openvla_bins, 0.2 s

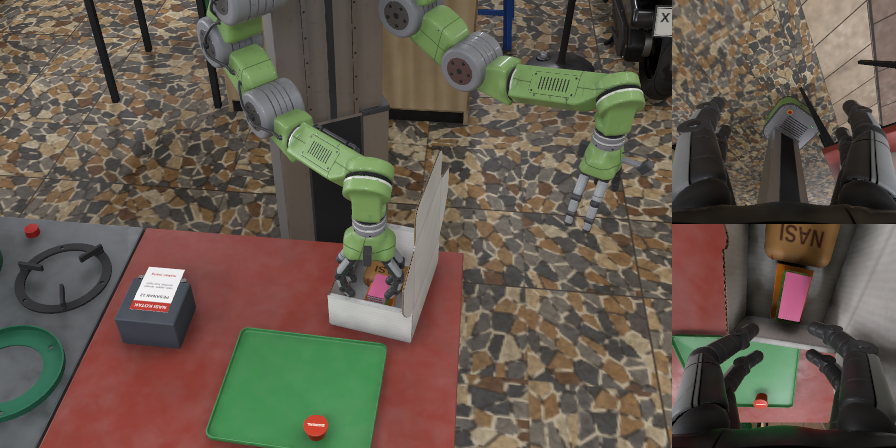R 65 114 1442, 4 73 68, 99 5 -12, 53, tips 18 -35 147, 18 34 147, -18 35 147, -18 -34 147. L 516 -43 1545, 4 74 67, -58 56 -58, 126, tips 18 74 147, 18 -74 147, -18 -74 147, -18 74 147. Base. Camera 1179, -4 -74 -68

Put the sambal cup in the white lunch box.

119 142 112 126 105 108 110 128 128 128 128 128 128 128 128 128 128 128 128 128 128 128 128 128 128 255 128 128 128 128 128 128 128 128 128 128 128 128 128 128 128
